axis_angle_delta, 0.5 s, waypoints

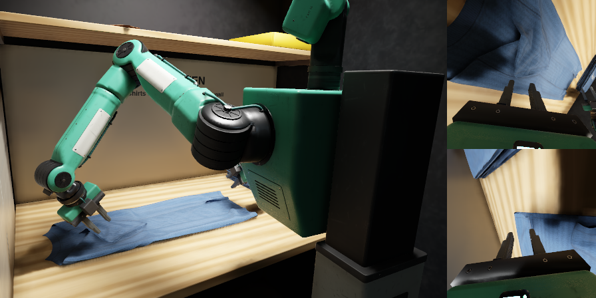R 561 -47 105, 70 8 -71, -70 -9 -71, 35. L 400 467 83, 28 -50 -82, 39 -72 57, 32. Base. Camera -488 525 493, 87 -44 -21, -44 -90 4

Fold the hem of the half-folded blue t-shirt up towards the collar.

right position: 0.0 0.0 0.0; rotation: 0.58 -0.23 -0.78 0.1
left position: -0.4 0.8 2.0; rotation: 0.77 0.36 -0.53 15.3; gripper: 4.1
